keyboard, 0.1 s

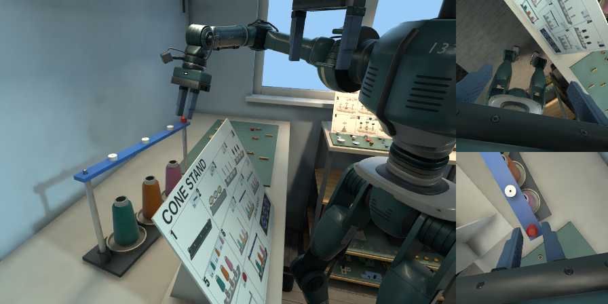R -118 218 720, -21 95 -24, -76 0 65, 28. L 154 38 478, 0 100 0, -41 0 91, 110. Base. Camera 1295, 1 42 91, 100 -3 0

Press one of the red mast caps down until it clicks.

R> r1 i1 l1
